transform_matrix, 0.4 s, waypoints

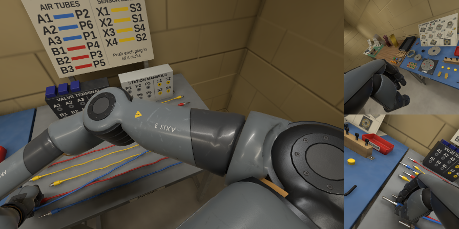R 470 245 31, 5 15 -99, 97 -26 0, 7, tips 17 35 124, 24 58 124, 6 59 124, -14 43 56. L 247 524 510, 0 1 -100, -68 -73 -1, 22, tips 16 -28 124, 25 -66 124, 6 -66 124, -13 -40 66. Base. Head -35 48. Camera 115 -45 614, 55 -38 -74, -57 -82 0
right matrix: 0.255 0.966 0.045 0.470 0.953 -0.259 0.154 0.245 0.160 0.004 -0.987 0.031; gripper: 0.007; thumb: 0.017 0.035 0.124; index: 0.024 0.058 0.124; middle: 0.006 0.059 0.124; ring: -0.014 0.043 0.056
left matrix: 0.730 -0.684 0.004 0.247 -0.684 -0.729 0.013 0.524 -0.006 -0.012 -1.000 0.510; gripper: 0.022; thumb: 0.016 -0.028 0.124; index: 0.025 -0.066 0.124; middle: 0.006 -0.066 0.124; ring: -0.013 -0.040 0.066
base: 0.000 0.000 0.000
head: -0.610 0.839

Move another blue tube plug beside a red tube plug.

right matrix: 0.261 0.965 0.029 0.470 0.962 -0.262 0.077 0.247 0.082 0.008 -0.997 0.017; gripper: 0.000; thumb: 0.020 0.057 0.114; index: 0.023 0.047 0.120; middle: 0.006 0.049 0.119
left matrix: 0.729 -0.684 0.004 0.247 -0.684 -0.729 0.013 0.524 -0.006 -0.012 -1.000 0.509; middle: 0.006 -0.066 0.125
